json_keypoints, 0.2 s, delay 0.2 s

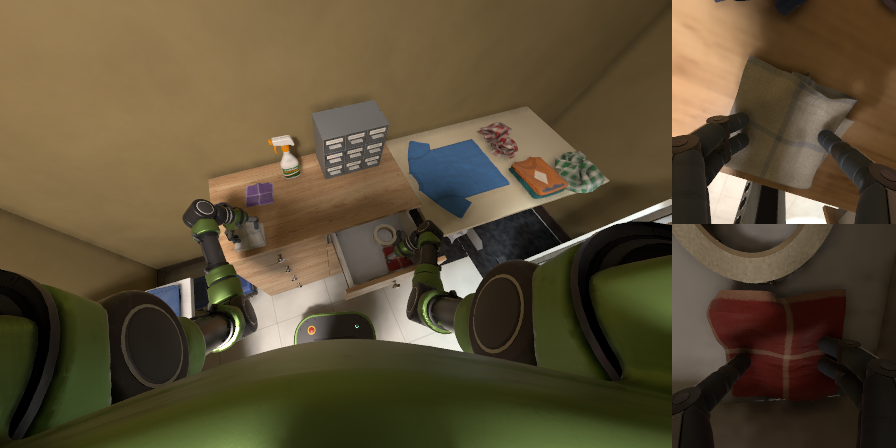R 408 -318 20, 0 0 -100, 24 -97 0, 66, tips 0 -42 146, 12 41 147, -12 40 147. L 509 329 186, 0 -1 -100, 53 -85 1, 68, tips 0 43 145, 12 -42 147, -12 -42 147. Base. Camera 96 -4 1015, 45 -4 -89, -8 -100 0
{"right": {"points": [407.8, -318.2, 139.9, 397.1, -276.4, 20.0, 418.0, -359.4, 19.8], "thumb": [0.0, -42.0, 145.7], "index": [11.5, 41.1, 146.7], "middle": [-11.5, 40.4, 146.5]}, "left": {"points": [508.7, 329.9, 305.5, 531.9, 291.8, 185.8, 485.4, 366.2, 185.3], "thumb": [0.0, 42.6, 145.3], "index": [11.5, -41.9, 146.7], "middle": [-11.5, -42.4, 146.7]}, "base": [0.0, 0.0, 0.000]}

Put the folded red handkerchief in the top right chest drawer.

{"right": {"points": [404.6, -323.0, 138.4, 393.1, -279.9, 18.6, 414.5, -365.0, 18.1], "thumb": [0.0, -41.8, 146.0], "index": [11.5, 42.9, 146.8], "middle": [-11.5, 43.5, 146.8]}, "left": {"points": [509.0, 329.8, 305.5, 532.2, 291.6, 185.7, 485.6, 366.3, 185.2], "index": [11.5, -42.1, 146.8], "middle": [-11.5, -42.6, 146.5]}}
